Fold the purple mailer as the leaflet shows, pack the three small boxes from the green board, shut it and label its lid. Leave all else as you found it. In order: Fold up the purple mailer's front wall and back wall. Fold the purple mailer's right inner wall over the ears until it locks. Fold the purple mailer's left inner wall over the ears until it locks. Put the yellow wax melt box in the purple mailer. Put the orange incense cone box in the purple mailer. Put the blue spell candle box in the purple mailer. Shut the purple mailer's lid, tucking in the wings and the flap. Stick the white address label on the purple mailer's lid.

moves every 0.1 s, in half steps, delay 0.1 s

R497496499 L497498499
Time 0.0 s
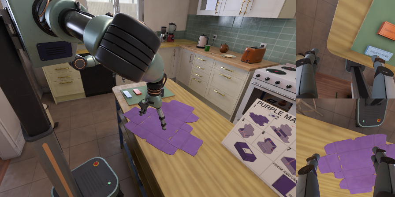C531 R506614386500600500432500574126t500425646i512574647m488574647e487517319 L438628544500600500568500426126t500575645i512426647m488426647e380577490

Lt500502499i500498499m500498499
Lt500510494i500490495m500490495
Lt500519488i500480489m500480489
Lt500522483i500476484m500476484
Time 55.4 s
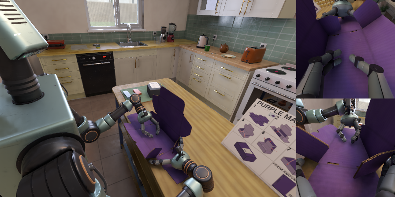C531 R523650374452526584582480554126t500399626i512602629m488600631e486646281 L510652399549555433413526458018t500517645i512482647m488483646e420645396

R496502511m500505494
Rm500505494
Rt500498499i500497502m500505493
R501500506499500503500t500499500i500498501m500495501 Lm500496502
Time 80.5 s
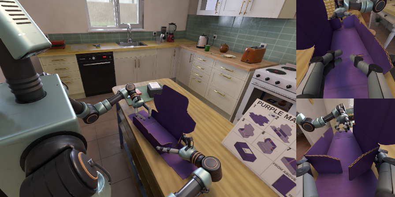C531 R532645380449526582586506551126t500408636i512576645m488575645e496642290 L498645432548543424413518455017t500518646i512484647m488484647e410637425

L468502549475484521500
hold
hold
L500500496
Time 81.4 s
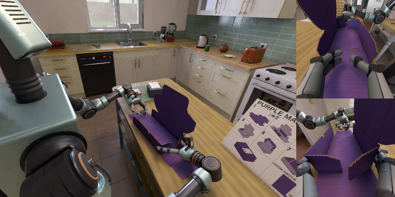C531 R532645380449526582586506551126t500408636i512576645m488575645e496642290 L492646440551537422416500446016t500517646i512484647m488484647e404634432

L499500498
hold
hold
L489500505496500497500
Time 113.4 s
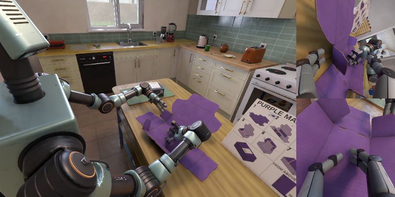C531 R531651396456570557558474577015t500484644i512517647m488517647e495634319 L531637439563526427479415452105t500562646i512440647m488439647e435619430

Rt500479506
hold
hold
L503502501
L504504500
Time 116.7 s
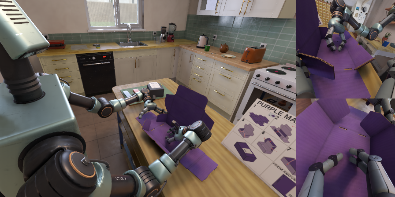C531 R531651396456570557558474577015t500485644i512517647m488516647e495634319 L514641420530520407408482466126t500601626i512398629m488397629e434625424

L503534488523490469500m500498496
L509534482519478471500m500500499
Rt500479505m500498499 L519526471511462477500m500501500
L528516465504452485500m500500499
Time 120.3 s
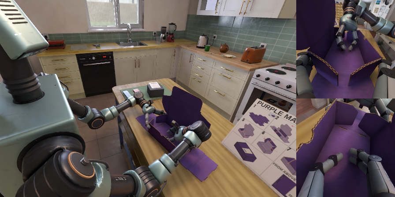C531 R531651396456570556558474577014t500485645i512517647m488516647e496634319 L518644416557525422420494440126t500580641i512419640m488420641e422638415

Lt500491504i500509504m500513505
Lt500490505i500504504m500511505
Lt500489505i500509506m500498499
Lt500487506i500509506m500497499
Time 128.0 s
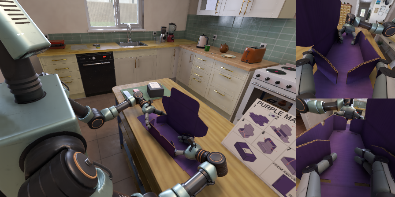C531 R540652383449537578578482560042t500471645i512530647m488529647e502638297 L518644417557525422420494440126t500577643i512420644m488420642e421638415

Ri500499499
Rt500498500
R501510497 Lt500488504i500513505m500501500
Rt500498501 L501502497t500494502i500506503
L501502497501502502500t500501500i500500501m500501500
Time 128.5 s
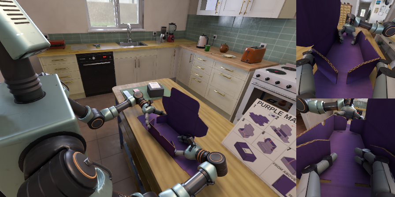C531 R540652383449536578578482560042t500470645i512529646m488529647e502637297 L518644417557525422420494440126t500577643i512420644m488420642e421638415

L503502496500504500500t500502499i500499499m500499499
L506502495500506500500t500503499i500499499m500498499
Rt500497501 L507502492500508500500t500503498i500499499m500497498
Rm500501500 L509500491500508500500t500505497i500494495m500493496
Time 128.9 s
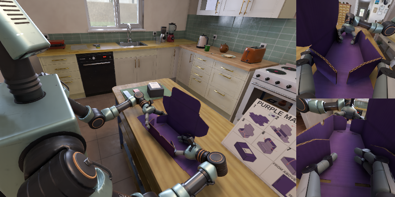C531 R540652383449537578578482560041t500471645i512529646m488529647e502637297 L518645416555526421419494442126t500582641i512415642m488417640e423637415

L507500492500506500500t500506496i500497495m500491494
Lt500505497i500500497m500490494
Rt500496501 Lt500502499i500491493m500501501
Lt500487507i500502502m500509505
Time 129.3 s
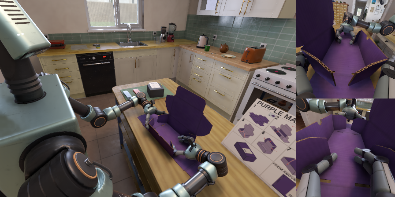C531 R540652383449537578578482560041t500471645i512529646m488529647e502637297 L520645415552526418417494445126t500590636i512409635m488408634e426636416

Lt500482509i500509506m500513507
Lt500489506i500511507m500506503
Li500508505m500505503
Rt500495502 Lt500495503i500508504m500507504
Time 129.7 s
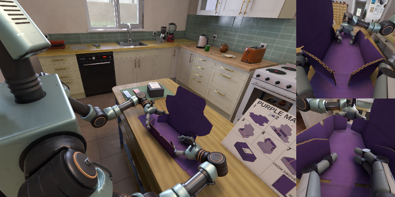C531 R540652383449537578578482560041t500471645i512529646m488529647e502637297 L520645415552526418417494445126t500581641i512410636m488413638e426636416

R496510502 L499498498t500493503i500509504m500508504
R489510514 L492500511t500491504i500509504m500508504
R480510527 L485500520t500491504m500506503
R475510536t500494501 L480500527t500495503i500503502
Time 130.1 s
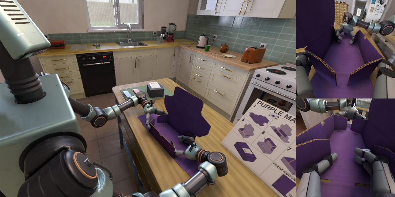C531 R540652383449537577578482560041t500471646i512529646m488529647e502637298 L519645416552526418417494445126t500579642i512415639m488416639e425636416

R475510536 L479500530t500498501i500500501m500501501
R475510536 L479500530t500500501i500499500m500500501
R477510531 L483500526t500501500
R484510518 L489500514t500502499i500499499m500500501
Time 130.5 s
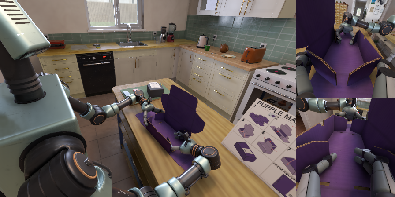C531 R535652391449537577578482560043t500469646i512529646m488529647e499638303 L515645422552526418417494445126t500579642i512414639m488415639e423635421

Li500499499m500500501
L499500498i500499499m500500499
Rt500496501 Lt500500501i500499499m500501500
hold
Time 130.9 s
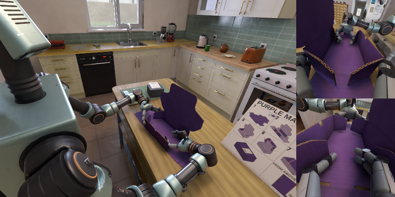C531 R534652393449537577578482560043t500469646i512529646m488529647e497639305 L513645424552526418417494445126t500583640i512411637m488412639e422635422

Lt500499501
hold
R496508500 Li500500501
R497500499
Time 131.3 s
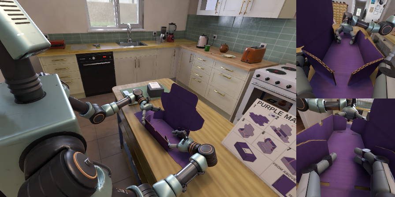C531 R534652393449537578578482560043t500469646i512529646m488529647e497639305 L513645425552526418416494445126t500586640i512409635m488412638e422634422

R497490499498502501500
R500482496495504504500t500497501 Li500502501
R503478488492508511500
R509480476488510517500t500501500
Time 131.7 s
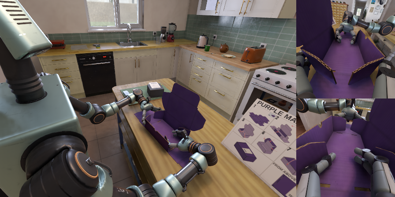C531 R534650393449538577579485559046t500466646i512529646m488529647e497639304 L514645425552526418417494445126t500586639i512408635m488412638e421635422

R517486465489510519500
R527488454492508515500t500501499 L499498498
R535488443495506509500t500501499
R539488437t500501499
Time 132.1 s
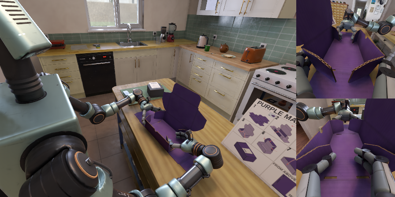C531 R538647386450538578584498554044t500468646i512529646m488529647e500638299 L514645425552526418417494445126t500586639i512408635m488412638e421635422

R537490438t500501500
R521492461t500501500
hold
R497498499
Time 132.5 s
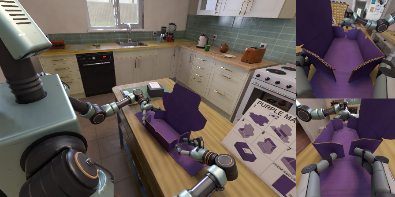C531 R545646375451538578585500553043t500469645i512529646m488529647e505636291 L514645424552526418417494445126t500586639i512408635m488412638e421635422

hold
hold
hold
hold
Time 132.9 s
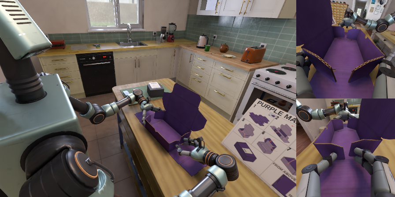C531 R545646375450538578584500553043t500469645i512529646m488529647e505636291 L514645424552526418417494445126t500586639i512408635m488412638e421635422

R497500499
hold
hold
R500500496501498497500
R506506488506494488500
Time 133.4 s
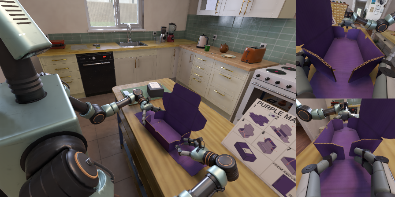C531 R545646375450538578584500554043t500469645i512529646m488529647e505636291 L514645424552526418417494445126t500586639i512408635m488412638e421635422

R512514483509488478500
R512522483509488476500
R509526487507490481500
R503530492504496489500
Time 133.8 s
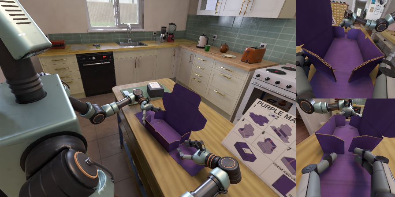C531 R547649373450540577580487559043t500469645i512529646m488529647e506635290 L514645424552526418417494445126t500586639i512408635m488412638e421635422

R498528496502498495500
R497522499 L500498496
L505500491
L510502489
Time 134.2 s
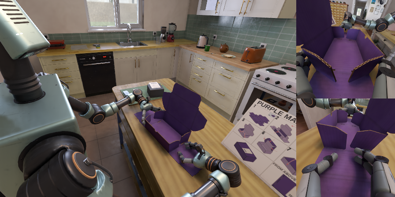C531 R547652372450540577577482560040t500472644i512529646m488529647e507635290 L513645424552526419417494445126t500586640i512408635m488411637e422635422

R502516499t500496502 L509500487
R503502496 L507500488
R502484495t500495502
R500466496
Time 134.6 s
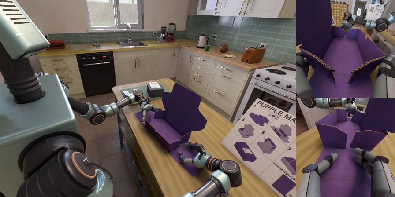C531 R548652371449540576578483561040t500472645i512529646m488530647e507635290 L514645423552526419417494445126t500586639i512407634m488411637e422635421

R499454494t500498500
R497468495t500501499
hold
R498496501
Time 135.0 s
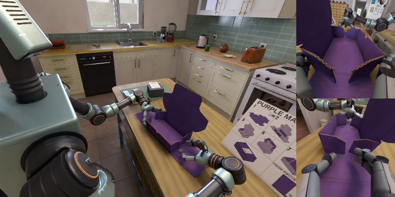C531 R548646370450541576578482560044t500468646i512529646m488530647e508634288 L515645422552526418417494445126t500586639i512408635m488411637e422635420

Rt500501500
hold
hold
L496496500
L495494498
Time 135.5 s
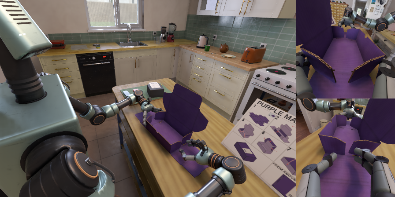C531 R548645370450541576578482560042t500470645i512529646m488530647e508634288 L515645422552526418417494445126t500586639i512408635m488411637e422635420

hold
hold
hold
R500498500 L498498501
R503496501 L501498502 B498500500
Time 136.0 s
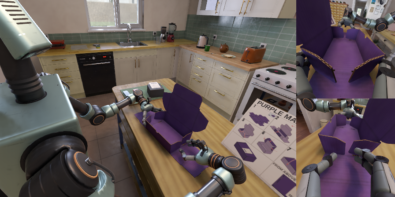C531 R548645370450541576578482560042t500470645i512529646m488530647e508634288 L514645422552526418417494445126t500586639i512408635m488411637e422636420

R504496505 L504498505 B496500500
R508498507 L510498506 B493500500
R511498510 L511496510 B491500499
R517498512 L515496513 B488500499
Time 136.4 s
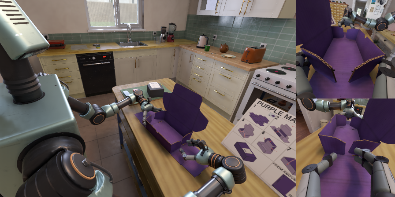C531 R549645371450541576578482560042t500470645i512529646m488530647e508633289 L515645422552526418417494445126t500586639i512408635m488411637e422634420

R520498515 L518498514 B487501499
R521498517 L520498515 B485501500
R522496518 L521498517 B485500500
R522496518 L522498518 B484500500
